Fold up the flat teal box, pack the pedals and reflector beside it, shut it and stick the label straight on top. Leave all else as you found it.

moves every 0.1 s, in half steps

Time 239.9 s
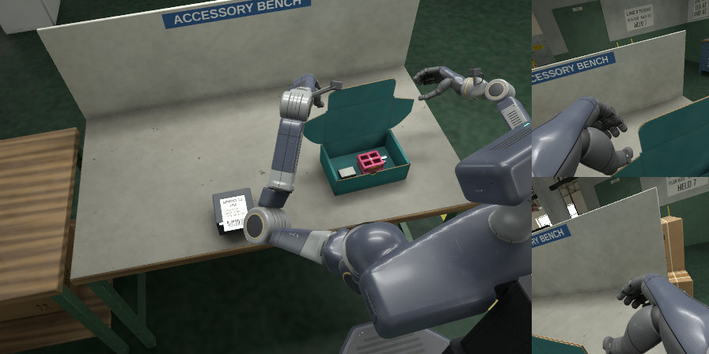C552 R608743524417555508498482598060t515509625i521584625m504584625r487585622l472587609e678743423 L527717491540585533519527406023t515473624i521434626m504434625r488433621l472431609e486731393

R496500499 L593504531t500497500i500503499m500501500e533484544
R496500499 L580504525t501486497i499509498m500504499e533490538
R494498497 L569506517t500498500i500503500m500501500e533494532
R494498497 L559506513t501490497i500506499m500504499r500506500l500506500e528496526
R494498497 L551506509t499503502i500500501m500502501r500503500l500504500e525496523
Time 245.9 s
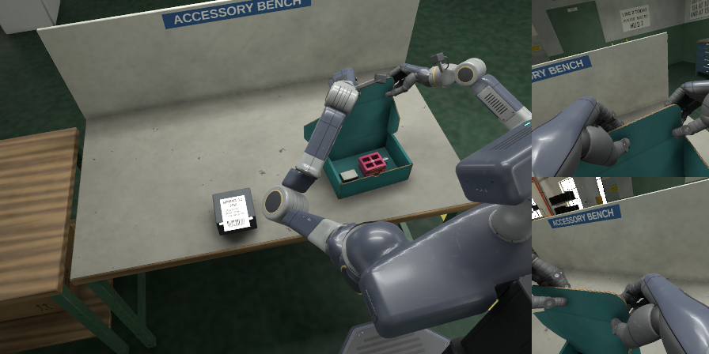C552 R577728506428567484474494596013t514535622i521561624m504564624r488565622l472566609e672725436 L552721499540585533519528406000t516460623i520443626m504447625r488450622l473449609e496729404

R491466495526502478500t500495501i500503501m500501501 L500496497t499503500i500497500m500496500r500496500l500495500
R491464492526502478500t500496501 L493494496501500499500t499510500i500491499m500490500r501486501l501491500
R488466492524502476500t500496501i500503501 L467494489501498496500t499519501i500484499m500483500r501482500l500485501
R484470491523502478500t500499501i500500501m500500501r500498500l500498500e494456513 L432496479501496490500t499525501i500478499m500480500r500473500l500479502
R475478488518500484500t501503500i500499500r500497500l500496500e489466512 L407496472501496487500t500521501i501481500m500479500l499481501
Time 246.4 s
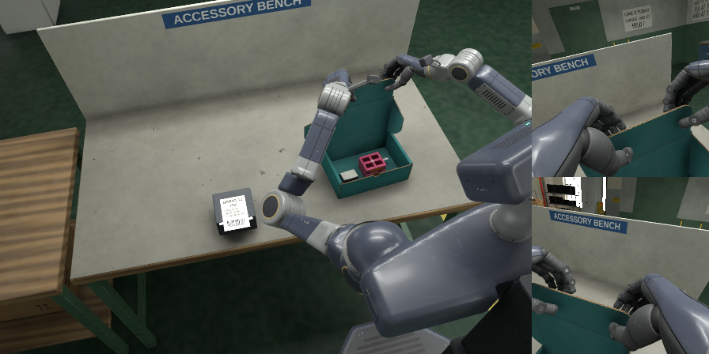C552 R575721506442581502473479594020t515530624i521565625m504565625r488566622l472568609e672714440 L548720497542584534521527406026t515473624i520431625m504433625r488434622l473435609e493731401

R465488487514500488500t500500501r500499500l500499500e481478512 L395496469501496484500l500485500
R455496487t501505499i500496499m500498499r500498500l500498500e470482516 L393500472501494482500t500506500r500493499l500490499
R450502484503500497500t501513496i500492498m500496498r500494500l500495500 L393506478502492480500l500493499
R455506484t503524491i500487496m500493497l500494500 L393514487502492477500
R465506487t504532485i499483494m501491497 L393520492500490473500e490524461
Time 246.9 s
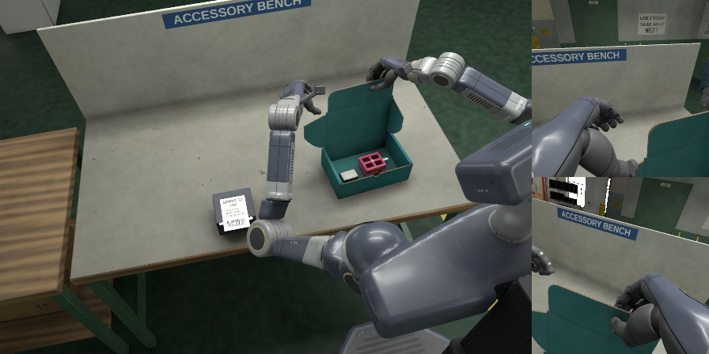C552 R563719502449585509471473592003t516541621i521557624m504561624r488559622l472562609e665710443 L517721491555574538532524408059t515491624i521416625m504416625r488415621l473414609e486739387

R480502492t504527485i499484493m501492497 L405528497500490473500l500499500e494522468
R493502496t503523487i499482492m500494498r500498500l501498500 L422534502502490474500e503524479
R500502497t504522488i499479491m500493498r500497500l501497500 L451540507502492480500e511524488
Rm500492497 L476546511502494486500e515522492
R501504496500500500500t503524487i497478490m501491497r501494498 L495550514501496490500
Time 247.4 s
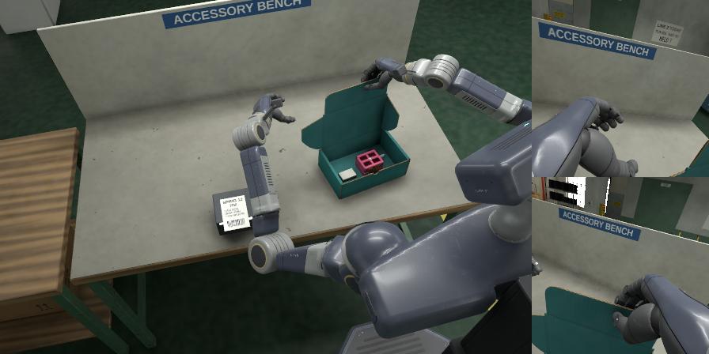C552 R560720502449585509471473592000t517545620i524557624m504557623r488557622l473559609e664710444 L499731493566561544543517411060t515491624i521416625m504416625r488415621l472413609e487746381

R501506496t502525486i495478490l500498499 L506552514500496492500
R500510497 L509552514500496492500
R500514497 L508552512501496493500
R500516497 L505536510501498496500
hold
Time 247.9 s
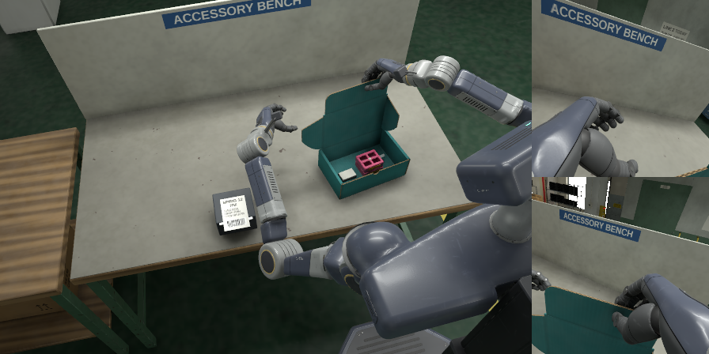C552 R560720501448585510471472592000t517545620i523556625m505556624r488555622l473558609e664710444 L501743496569556546547514413060t515491624i521416625m504416625r488415621l472413609e493752380

hold
L522500485500490500500t500498500i500502500m500501500r500502500l500501500
L542498468503482500500t500494500i500503500r500504500l500504500
L549496461500490500500t501483499i500509500m500504500
L545498460494504497500t500495500i500504500m500505500r500505500l500504500
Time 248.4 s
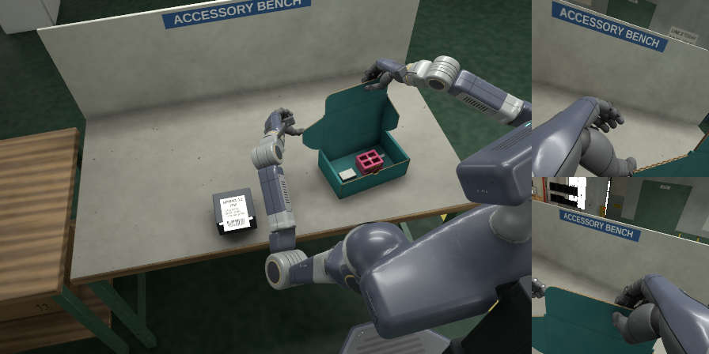C552 R561720501448585510471472591000t517545620i523556625m505556624r488555622l473558609e664711444 L507744491565556551553514417051t514484624i521420625m504417625r488418621l473417609e496758374

Rt501524487i497477489m500492496 L548502468488518495500l500503500
L553504478484526494500t501497500i500504500r500505500l500504500
L553504489481530494500t502490498i500507499m500502500e480474525
L554506497480530492500t502482496i500510498m500504499r500505500l500505500e479468535
L553506505480530492500t503477493i500514497m500508499l500503500
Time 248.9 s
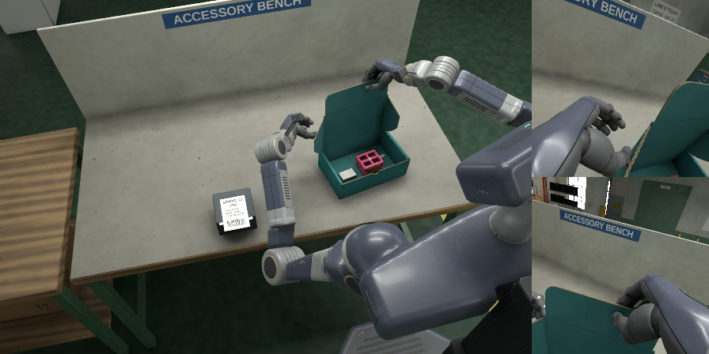C552 R560720501448585510471472591000t517545620i520556625m505556623r488555621l473558609e664711444 L521745485577557527534498406027t514468622i521429624m504422625r488424621l472422609e494754378

L553504510481528494500t503489497i500509499r500505500l500505500
L546500515488518495500t503493498i500508499m500507499
L540500512494510497500t503504503i500503500m500504500r500505500l500505500
L536500508500500500500t503507505m500503500
Rt502524488m500491496l502498500 L530498506504492501500t502523510i500495503m500501502l500503500
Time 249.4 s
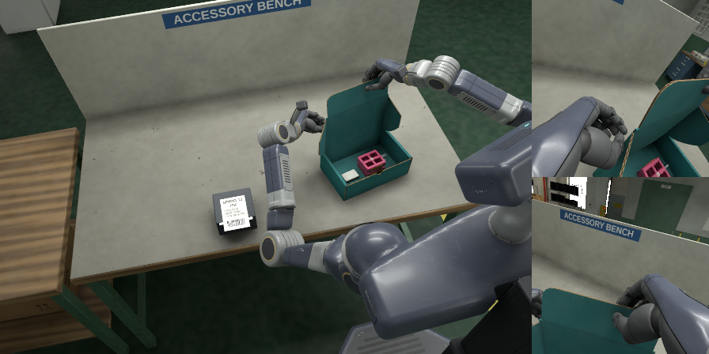C552 R560720501448585509471472591000t516545620i520556625m505556623r488555621l472559609e664711444 L529746487582556510520488403000t513450616i521440623m504431624r488430621l472428609e494749386

L527498506509488502500t502521508m500502501r500503500l500504500
L526498504510488504500t503515506i500499502m500503501r500504500l500505500
Rt504528484i500482491m500494497r500495498l500496499 L524502503507488504500m500505500l500505500
L524502503507486504500t506503503i500505500r500504500l500505500
L526502502509486502500m500505500r499504500l500504500
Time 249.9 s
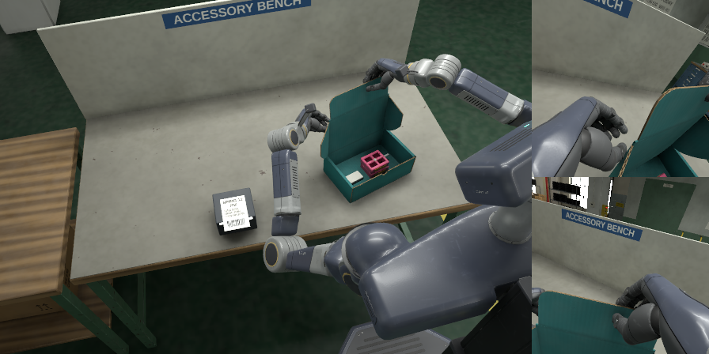C552 R561720501448585508469473591000t516544621i521555624m505555623r488555622l472563610e664711443 L531745489579557522530495405011t508463622i521437626m504436625r488435621l472434609e496753383

L526502502509488502500t507502501i500503499m500501500r499507500l500506500
Lt507492497i499509497m500505499
L518500498t507484494i499513496m500506498r500507500l500506500
L515500498501498501500t508478489i499516494m500509497
L513500498t507481490i500514494m501507497
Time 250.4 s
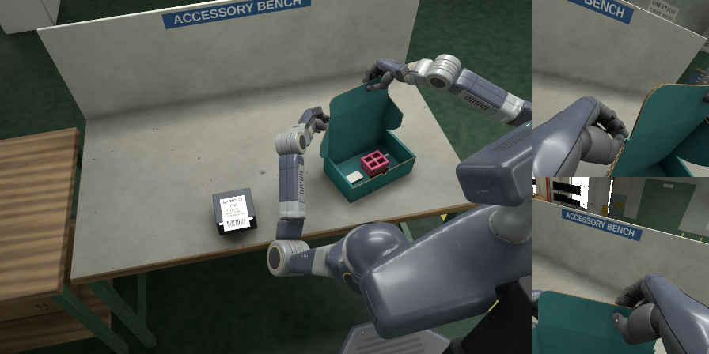C552 R561720501448585508469473591000t516544621i522555624m505556624r487555622l472563610e664711443 L533745490577557529536500407000t512449619i520446624m504442624r487445621l472443609e497755382

Lt506490495i500511496m501505498r500502500l501502500
Lt504498499i500505498m500503499
Lt503507503i499499501m500501500
Lt503512505i500497502m500500501r500501500l500501500
Lt503511504
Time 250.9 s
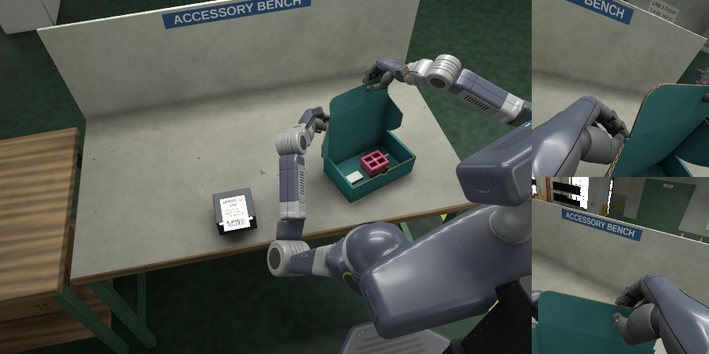C552 R561720501448585508469473591000t516544621i522555624m505556624r487555622l472563610e664711443 L534745490577557530536500407000t512449619i521446624m504441625r487446621l473445609e497755382

Lm500501500r500501500l500501500
Lt503508503r500501500l500501500
Lt503507503i500501500
Lm500501500
Lt504506503i499501499
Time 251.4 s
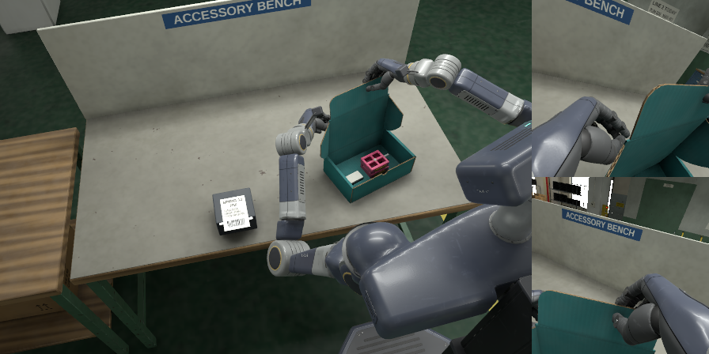C552 R561720501448585508469473591000t516544621i522555624m505556623r487555622l472563610e664711443 L533745490577557530536500407000t512452620i522445626m504442625r487448621l473446610e497755382

Rt503527486i498481491r501494497l501496499 Li499501499r500501500l500501500
Lt504505502i499501499m500502499
hold
hold
Rm500493496l500497500
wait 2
L492498503
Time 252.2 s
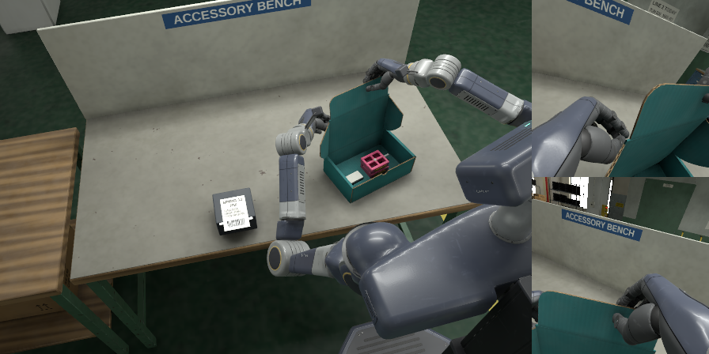C552 R561720501448585508469473591000t516544621i520555624m505556623r488555621l472564610e664711443 L533745490577557529536500407000t512452621i521446625m504442625r487449621l473447609e497755382

L471496508m500501500e487486502
L452494505t503512503i500494501m500494501r500492502l498492501
L440494497t501524503i500480501m500481501r500481502l498481502
L436496487t500532502i500476501m500477500r499470500l500472500
L433496482501498501500t500526501i500478500m500483500r501478499l501477499
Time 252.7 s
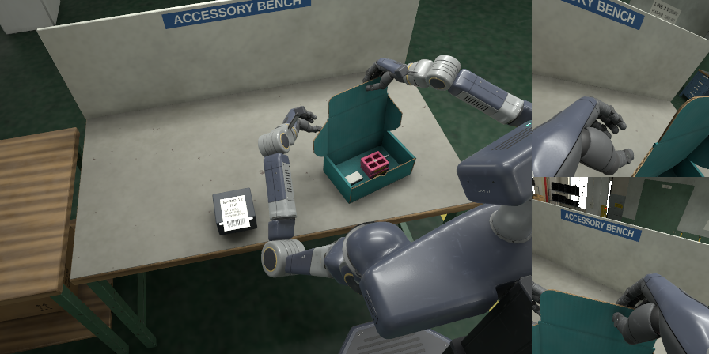C552 R561720501448585509470472591000t516545621i520556625m505556624r488556622l472563610e664711444 L520744490576557530537501407040t515481625i521426626m504424626r487426623l471425611e494752381

L427498488506496503500t500515499i500486499m500488499l501486498
L422500502510492504500r501493499l501492499
L417502517514490505500e488494495
L419502524517490505500i500499500
R497512497 L448500515511492502500t500501500
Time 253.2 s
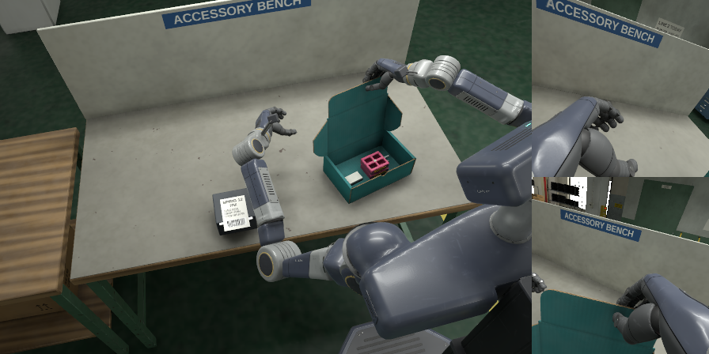C552 R561720501448585509470472591000t516545621i520556625m505557624r488556622l472563610e664711444 L499744493572556542543512411059t515490624i521416625m504416625r488415621l472413609e491751378

R497508497 L483500506504496501500
R497504497
R497502497t503525487i500479490m500491496l501497499
R500500497
R500498497
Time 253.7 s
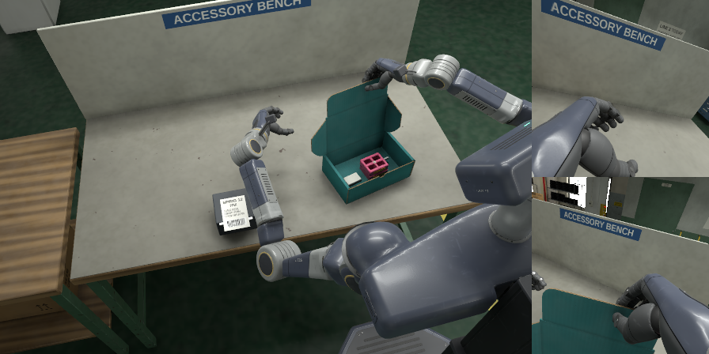C552 R560720501448585508471473592000t516545621i520556625m504556624r488556622l473560609e664710444 L498744494571556543544513411060t515491624i521416625m504416625r488415621l472413610e491752378

Rt503525486r501493497l499500500
hold
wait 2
L503498497
R501500499 L504498498
hold
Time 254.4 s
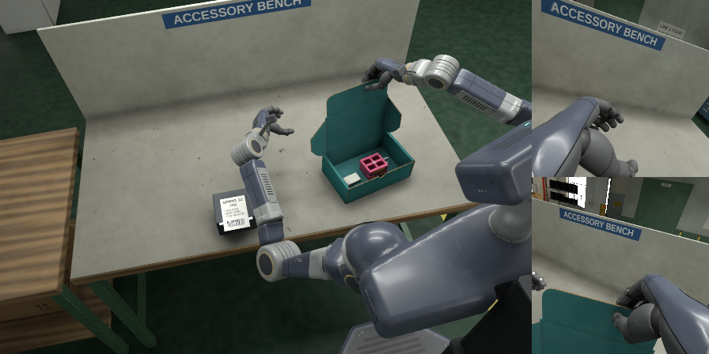C552 R560720501448585509471473592000t516545621i520556625m504556624r488555622l472561609e664710444 L498744493571556543544513411060t515491624i521416625m504416625r488415621l472413610e491752378

hold
hold
R503500494500496500500t501513494i500489496m500495498r500496498 L507500493500498500500
R504498490500492500500t499500500i500499500m500499500r500499500 L512498487501494501500
R504498487500492500500t500498500i500501500m500501500r500502500l500502500 L512498484501492501500
R504498487500490500500t500497500i499502500m500503500r500503500l500503500 L512498484501492501500
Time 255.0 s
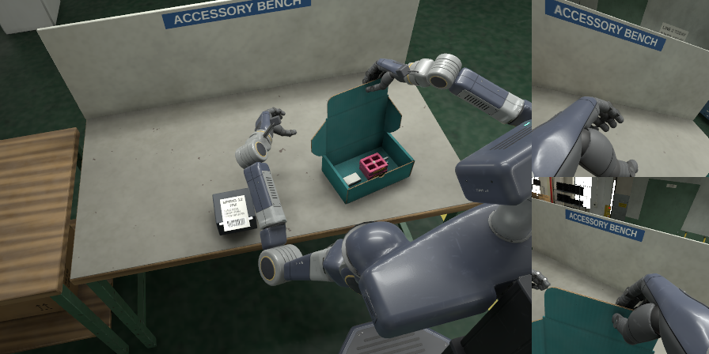C552 R561719500448585506467473590000t516543621i521558626m504557624r487556622l472561609e665711443 L500744492569556546547514413060t515491624i521416625m504416625r488415621l472413610e493754376

R504500487500490500500t500497500i500503500m500504500r500504500l500505500 L511500485500494500500
R502500489501490501500t500493501i500505499m500506500r500508500l500504500 L512498487501494499500
R497498486501490501500t499490503i501504500m500504501r500506500 L512498487501494499500
R489500485500492500500e496498502 L513498485501492501500
R474504479t500494502m500501501e483494506 L512498484501492501500
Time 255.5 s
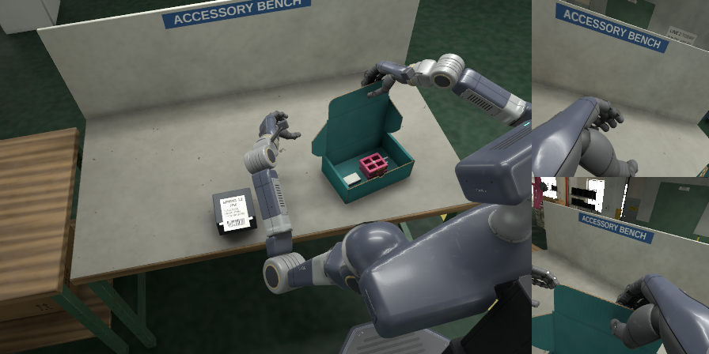C552 R560720497447585501459473587015t515533623i521563625m504563625r487564622l472566609e666712443 L503744488566555551553515416060t515491624i521416625m504416625r488415621l472413610e495758372

R462506476500498500500t500498501m500499500r500499500l501499500e472496510 L511498485501494501500
R456508477i500499500m500499500e469498510 L511500485500494500500
R459512479 L512500487500494500500
R469516483 L512498487501494501500
R481518488m500501500 L512496487501494501500
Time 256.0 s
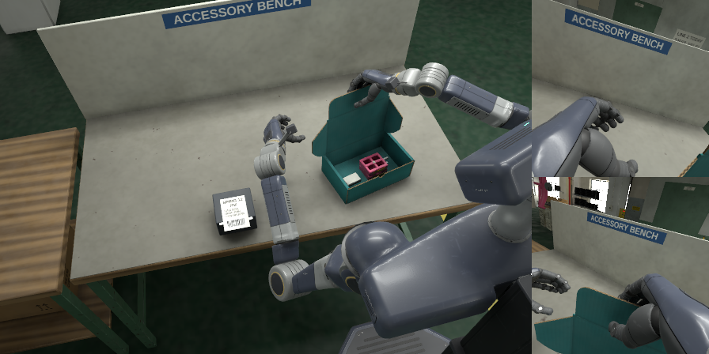C552 R550722492448585501458473586016t515531624i521563625m504562625r487563622l473565609e659712445 L505744486562555555557515420060t515491624i521416625m504416625r488415621l472413610e499762369

R493512493 L509498490501496499500
hold
hold
hold
hold
Rt500505500i500496500m500496500r500496500l500496500
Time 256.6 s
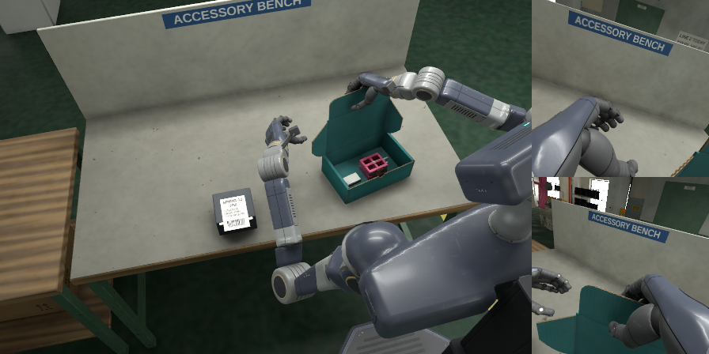C552 R548725491447585501458473587016t515531625i521562625m504563625r487563622l473565609e658713445 L506744484561555557559516421060t515491624i521416625m504416625r488415621l472413610e500763368

R501498499501498499500i500495500m500495500r500495500 L501498499
R499498499t500505500i500495500m500495500r500495500l500496500
Rt500505500i500494500m500495500r500495500l500496500
R500500500t500505500i500494500m500495500r500495500l500496500
Rt500505500i500494500m500495500r500494500l500496500
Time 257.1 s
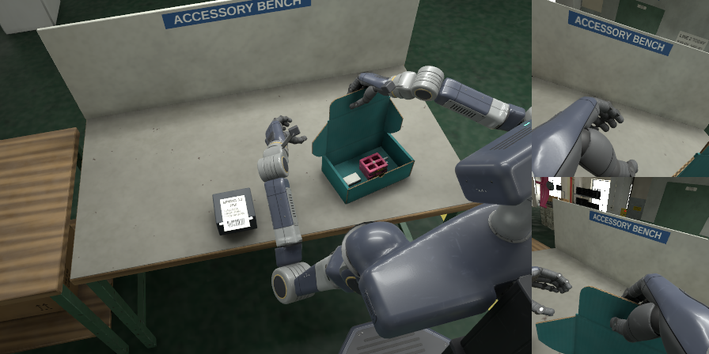C552 R548725491448585501457473586003t515538625i521555626m504556625r487556622l473559609e658713445 L506744484561555557559516421060t515491624i521416625m504416625r488415621l472413610e500763368

R500498500t500500499i500498500m500495500r500495500l500496500 L510498495497500500500
R500500500t500509497i499494498m500499499r500495500l500493500 L517500494
R500504500t502525490i499486494m500496497 L520500493496502499500
R501508499t505537481i498480490m500493495 L521500489494504497500
R501508499t505538478i498477488m501491495r501493497 L526498483491508498500
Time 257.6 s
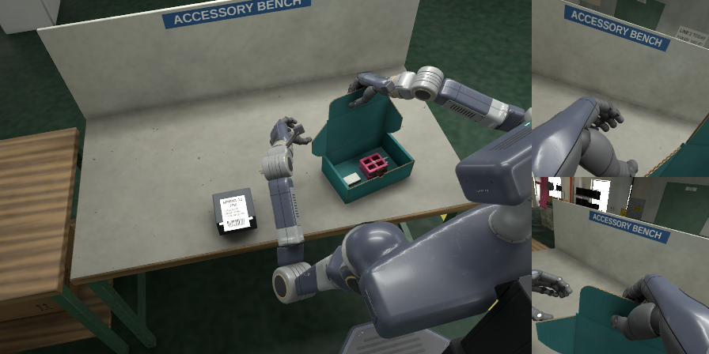C552 R548725491448585501457473586000t516542624i522554626m504553624r487551623l473552609e658713445 L511744482563556553558512419060t515491624i521416625m504416625r488415621l472413610e500763368

Ri497476488m501490495r502492496l500498499 L532502480488516495500e485490502
R500506497t504536479 L536502481487520494500
R500506497500500500500r502492496 L539504487487522494500t501498500i500501500r500501500l500501500
Rr501493496l501499500 L542502492485524492500t501500500m500501500
L542504498485524492500t501499500i500503500m500503500r500502500l500502500
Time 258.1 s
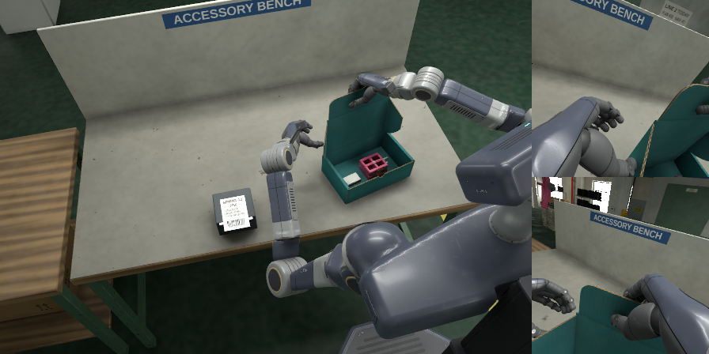C552 R548725491448585501456472585000t516542624i521554626m504552624r487550622l473551609e658714445 L521745478575557532541498409056t514487624i521416625m504416625r488416621l472414610e497760371

L544504505484524494500t501496500m500501500
L544504508484526494500t501491500i500505500m500502500r500504500l500504500
L539504508487522494500t502482498i500509500m500505500r500503500
L533502508491514495500t503477496i500512499m500507499r500505500l500505500
L527500509494506497500t504472492i500515497m500510498
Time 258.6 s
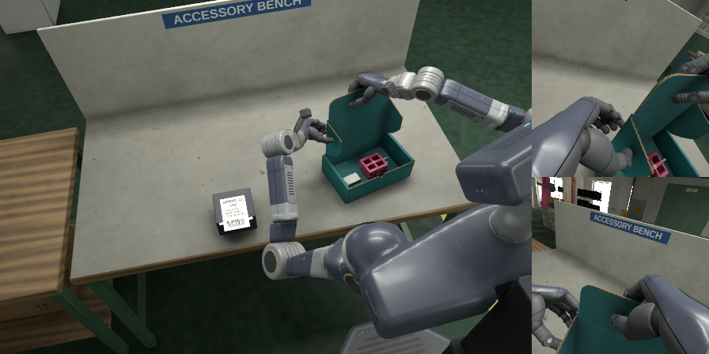C552 R548725491448585501456472585000t516542624i521554626m504553624r487550622l473551609e658714445 L531746480582556511523485404030t514471622i521428625m504423624r488421622l472420610e495754380

L520498508t501510501i500497500m500502500
L511498502500500500500t501519503m500499501
Rt503535480m500491496l501498499 Lt501526505i500492502
L503500500t501517502i500497501
Lt502510500
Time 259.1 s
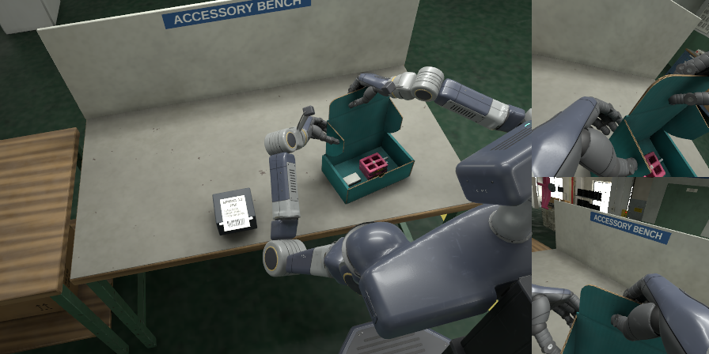C552 R548725491448585501456472585000t516542624i521554626m503552625r487550622l473551609e658714445 L533746480583556510523484404050t514488625i521422626m504424625r488422622l472421610e495753381

Li500501500
Lt502501500
Lt502498500
Lt501496500
Lt501494500
Rt503535480i498475487 Lt501493500
Lt501497500i500502499r500501500l500499500
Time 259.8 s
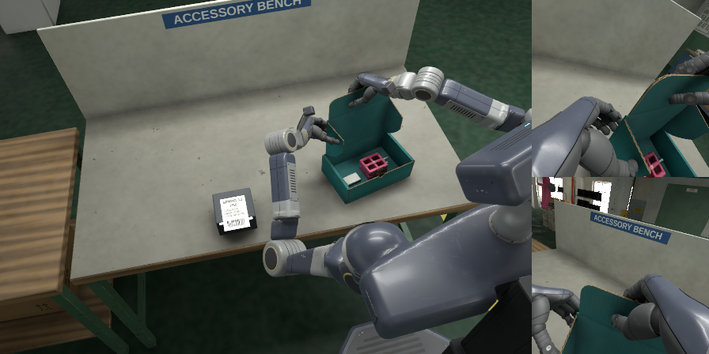C552 R548725491448585501456472585000t516542624i521554626m503552625r487550622l473551609e658714445 L533746480582556510523484404052t515490625i521423626m504423625r488422622l472421610e495753381

L504498501t501494500i500503500m500502501r500503500l500503500
L507498504501498501500t500493500i500503500m500503500r500504500
R501506499 L510498507504496501500t500488500i500504500m500505500r500505500
L512498508504494501500t501493499m500502499r500506500l500506500
L510498507504494501500t501492499i500504499m500501499r500505500l500506500
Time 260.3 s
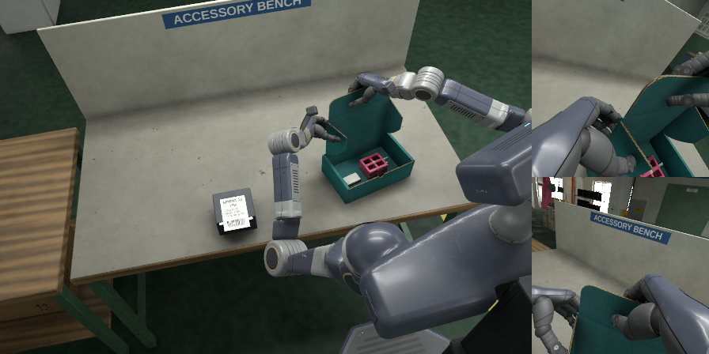C552 R548725491447585501456472585000t516542624i521554626m503552625r487550622l473551609e658714445 L535746482582556513525486404041t514484625i521428625m504427625r488428622l472425610e496754381

L507498507506492503500t501492499i500505500m500502500r500504500l500506500e500502497
L505498507506490503500r500504500l500504500
Rt502535480r502492496l500499500 L503496506506488503500i500503500m500503500
L504498504507488504500t501492499i500503499m500503500r500504500l500504500
L504498504507488504500i500503499m500503500r500503500
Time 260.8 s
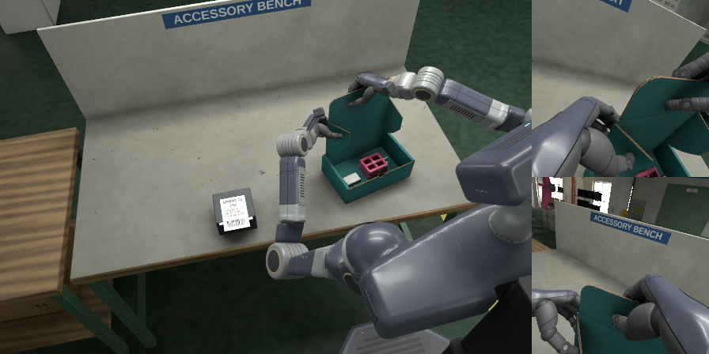C552 R548725491447585501456472585000t516542624i521554626m503552625r488550622l472551609e658714445 L536745484579557524534493406033t514480624i521433625m504430625r488434622l472432610e497756380

Rr501493496l501498499 L503498503507488504500t501493499m500503500r500503500l500503500
L503498503507490504500t501493499i500502500l500502500
L503498503506492503500m500502500r500502500l500502500
Lt501494499i500502500
L503498500500498500500t501494499m500502500r500502500l500502500
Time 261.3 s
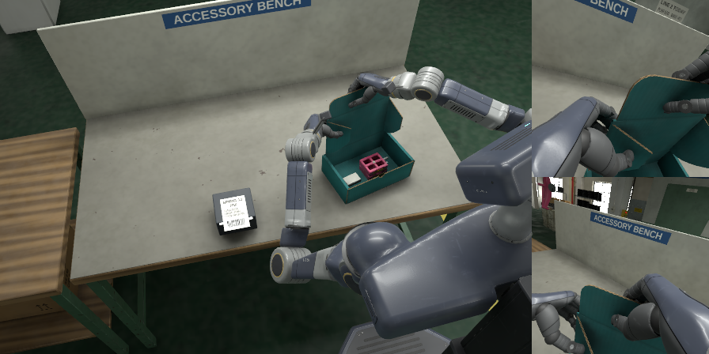C552 R548725491447585501456472585000t515542624i521554626m503552625r487550622l472551609e658714445 L537745485575558533541498409027t515477624i521436624m504434625r488437622l472435610e499758378

L501498499t501494499i500502500
Rt501534481 Lt501494499m500502500r500502500l500502500
Lt501494499
Li500501500
Lt501494500i500501500m500501500r500501500l501501500
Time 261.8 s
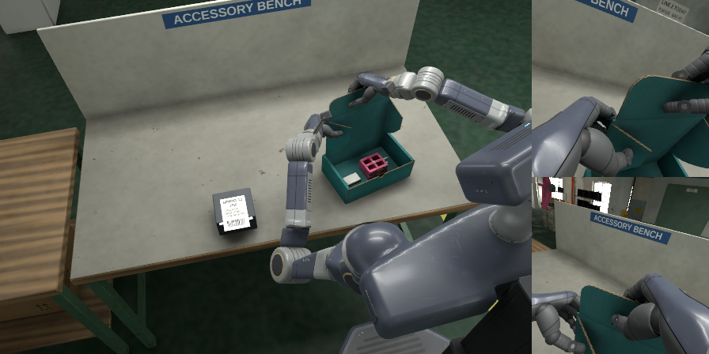C552 R548725491447585501456472585000t515542624i521554626m503552625r487550622l472551609e658714445 L537745485575558533542498409022t515474624i521439624m504436625r488440622l472438610e499758378

Li500502500m500501500
Lt501494499m500502500r500502500l500502500
Lt501492499i500503500m500503500r500502500l500502500
Lt501491498i500503499r500503500l500503500
Lt501490498i500504499m500503499r500502499
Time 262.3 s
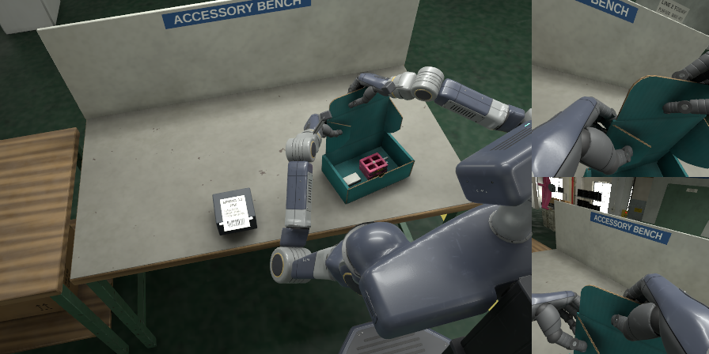C552 R548725491447585501456472585000t515542624i521554626m503552625r487550622l472551609e658714445 L537745485575558533542498409015t515470624i521441624m504439625r488442622l473441610e499758378

Lt501490498i500505499m500503499r500502499l500502500
Lt501490498i500505499m500503499r500503499
Lt500490498i500506499m500503500l500502500
Lt500490497i499508498m500503499r500503499
Lt500490497i499509497m500504499r500503499l500502500
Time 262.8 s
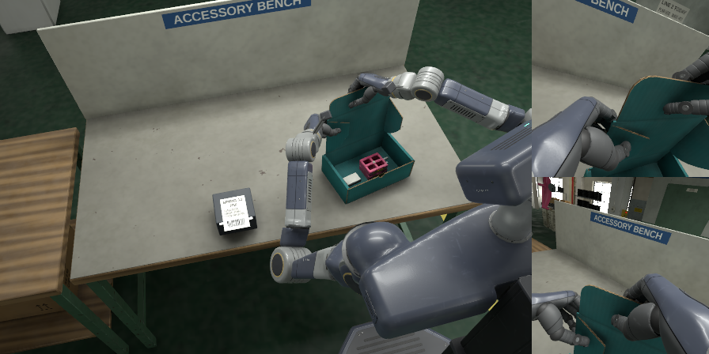C552 R548725491447585501456472585000t515542624i521554626m503552625r487550622l472550609e658714445 L537745485575558533542498409005t516463623i521444625m504443624r487443621l472444610e499758378

Lt500490497i499510497m500505499r501504499l500502500
L503500497t500490497i500510497m500505499
Rt500533483m502492496l502498499 Lt501489496i500511496m500505498r501504499l500502500
R500504500t499517493i499488495m501496498r501497499l501499500 L503502497t501487495i499512496m501506498l500502500
R500500500t500500499i500501500m499500500r500501500l500501500 L503506497t501485495r500504498
R503494500t500499500i500502500m499502500r500502500l500502500 L503510497t501484494i499513495m501506498l500502499
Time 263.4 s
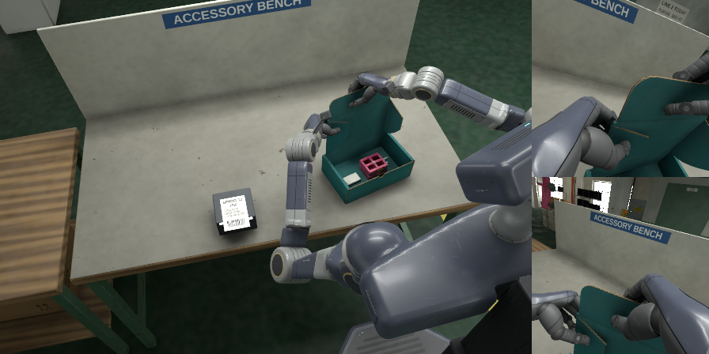C552 R548725491448585501456472586000t515541624i520555626m504553625r487550622l472551609e658713445 L537745486575557534542499409002t516463623i520446625m504445624r488445621l472447610e499758378

R509488502t500498500i500503500m499503500r500503500l499504500 L504512496t501482493m500506497
R516484506t500498500i500504500m500504500r500504500l500504500 L504514496t501480492i500514494m500507497r500503499
R522480509t500497500r500506500l500505500e511486499 Lt501479492l500501500
R520482510t500502499i501496499m501500500r500497500l501498500
R515488508t501518494i500488496m502495499 Lt500477490i497515493m500507497
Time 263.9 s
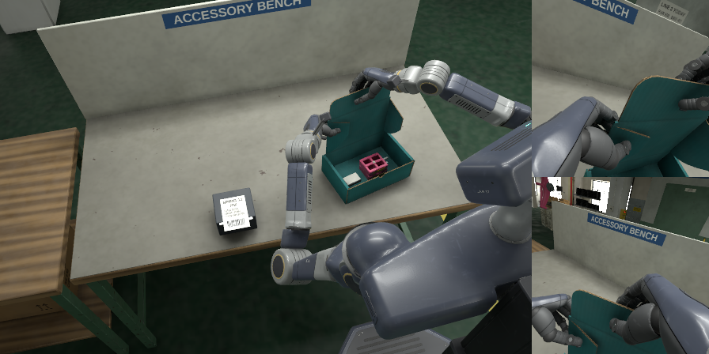C552 R551721493448585501457472586007t515536624i521559626m503557625r487556622l472556609e660711445 L537745485575557534542499409002t517463623i523446625m504446624r488445621l472448609e500759377

R510492504t504533485i499481492m502491496
Rt505539479i499480490m501490495l500499500 Lt500476489i498517492m500508496r501504499
Rt504535480i499479490r501494497 Lt501475489m501509496r501504498
Lt501474489i501518492r501505498
Ri500478489 Lt501473487i501519491
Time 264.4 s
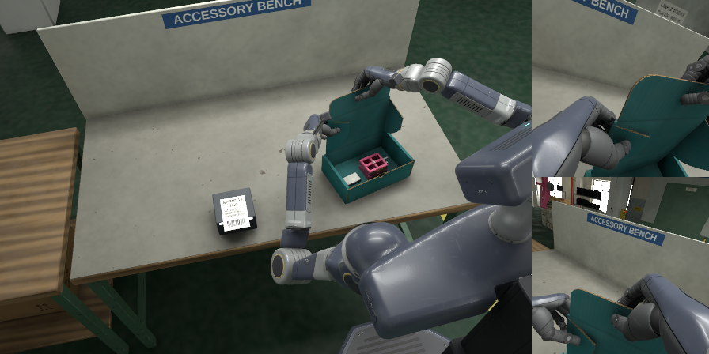C552 R552721493448585501456473586000t516543623i520555625m504553624r487551622l472552609e661711445 L537745485575557534542499409001t516463623i520446625m505446625r488446621l472449609e499759378

Rm500491496
R504496501i499478489 Lt500471486m500510495r500504499
R503500500 Li498520490
R508504491510500504500 Lt500470485i498521490r500505498
R516506477524500509500
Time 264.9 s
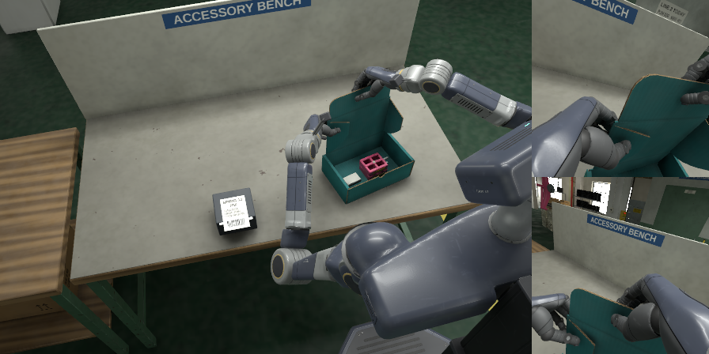C552 R552721493447585503456470585000t517543623i520555625m503553624r487550622l472552609e662712444 L537745485575557534542499409001t517463623i520446625m505446625r488446621l472449609e500759378

R520512469534502510500 Lt501468483i499522489m500511494r501506498
R517516469537506510500t502532481m502491495
R514520472537508507500 Lt501466483i497519490r501505498
R513524477537508504500
R510528480536510503500t502531482i499476488r502493497l501498499e501580463
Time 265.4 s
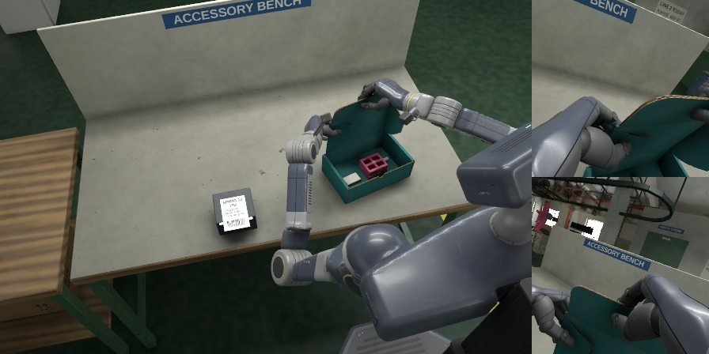C552 R556722486441573533463439570000t517544622i520556625m505554625r487551622l472553609e668729437 L537745484575557533541499409001t516465624i522449624m504447624r488446621l472449609e500759377

R509530481536512503500 Lt502464481m501509495
R509534484537512504500t501530483m500489494r502492496l502497499
R508538485536514505500t500528485i499477489r501492496
R505544488534518504500t500514494i500489496m500494498r500495498l501499500
R505548491533520503500t500499500i500501500m500499500r500499500l500500499
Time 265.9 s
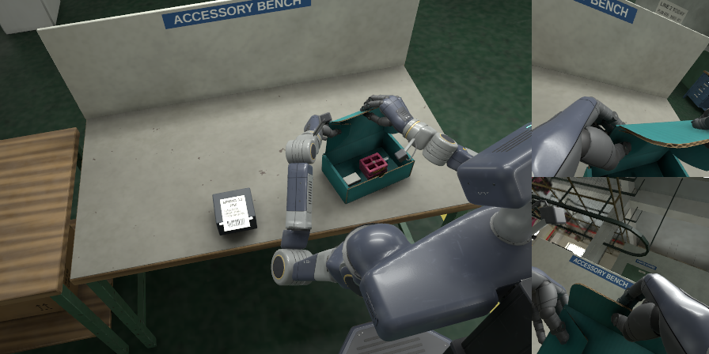C552 R557727482442553562473416547000t517544623i521556625m505555625r487554623l472554610e664755420 L537745485575557534542499409001t516464623i523448624m505447624r488446621l472449609e500758378

R503552494528524502500t500499500i500502500m500501500r500500499l500502500e447588401 Lt501466482
R500554500524526500500t500498499i499504500m500502499r501502499
R499540501517520499500t500501499i500501500m500499499r501498499l500501500
R503510500496502499500t500499500i500502500m500501500r501499499l500502500
R506480500477488498500t499493501i500506500m500505500r500507499l500510500
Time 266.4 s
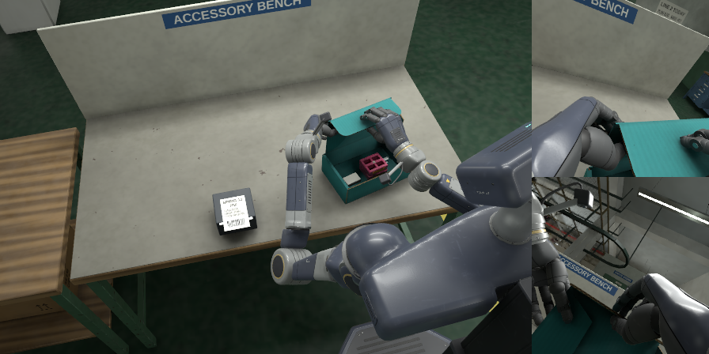C552 R558734481452541578480409535004t517540623i521559626m506559625r488558624l472555609e654769403 L537745485575557534542499409001t516463623i523448625m505446624r488446621l472449609e500759378

R507468501470484497500t498490501m499506500r500509499
R506464500469484496500t498490501i500504500m499506500r500510499l501507500
R503460497467484497500t499493501i500502500m498506499r500506498l501505500
R503458497466484496500t499494500i500503499m498506499l500506500
R503456500466486496500i500503500m499503500r499501499l500505500
